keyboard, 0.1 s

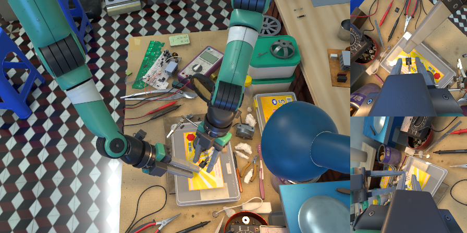R -7 817 339, 76 65 -3, -62 72 -32, 16. L 26 830 368, -23 94 -26, -77 0 64, 36. Base. Camera 962, -5 84 54, 100 6 0

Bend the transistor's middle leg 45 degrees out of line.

R> d3 f2 L> x36
